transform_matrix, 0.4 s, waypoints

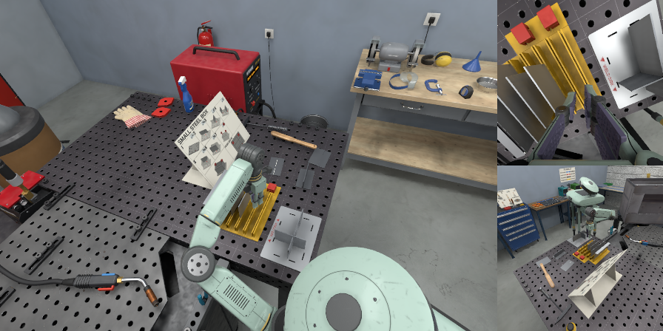R 607 -258 141, -1 0 -100, -99 13 1, 14. Base. Camera 157 178 1001, 51 -47 -72, -73 -68 -7
matrix: -0.131 -0.991 -0.011 0.607 -0.991 0.131 -0.001 -0.258 0.003 0.011 -1.000 0.141; gripper: 0.014
base: 0.000 0.000 0.000

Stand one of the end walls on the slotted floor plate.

matrix: 0.321 -0.947 -0.003 0.671 -0.947 -0.321 -0.002 -0.263 0.001 0.003 -1.000 0.150
